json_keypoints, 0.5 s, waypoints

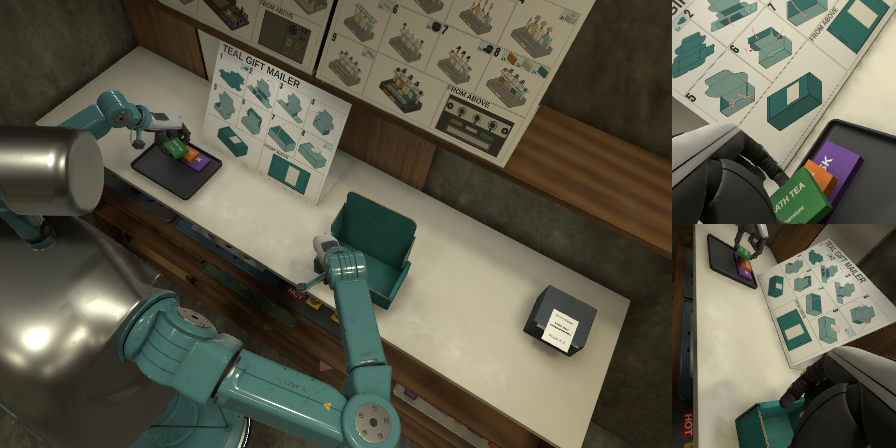R 418 -272 932, 3 2 -100, 71 71 4, 33, tips 15 14 125, 15 80 125, 6 43 74. L 533 292 859, 0 0 -100, -95 30 0, 25, tips 15 -20 124, 15 -74 125, 6 -45 63. Base. Camera -30 -537 1945, 47 25 -85, 54 -84 5
{"right": {"points": [415.1, -275.2, 1052.1, 399.5, -291.0, 931.2, 436.9, -253.7, 933.1], "thumb": [15.3, 13.9, 124.6], "index": [15.2, 80.0, 125.1], "middle": [6.1, 43.4, 74.0]}, "left": {"points": [532.9, 292.4, 979.4, 511.4, 298.8, 859.4, 554.3, 285.2, 859.4], "thumb": [15.0, -19.6, 124.4], "index": [15.2, -74.3, 125.0], "middle": [6.3, -45.0, 62.9]}, "base": [0.0, 0.0, 0.000]}

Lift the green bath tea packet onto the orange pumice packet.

{"right": {"points": [415.2, -275.3, 1052.0, 399.5, -291.1, 931.2, 437.0, -253.6, 933.0], "thumb": [15.3, 13.2, 124.7], "index": [15.4, 80.5, 125.0], "middle": [6.1, 43.4, 73.5]}, "left": {"points": [544.9, 284.2, 971.4, 530.0, 284.0, 851.4, 559.9, 283.5, 851.4], "thumb": [15.3, -29.6, 122.4], "index": [16.1, -64.7, 123.4], "middle": [6.4, -45.0, 62.9]}}
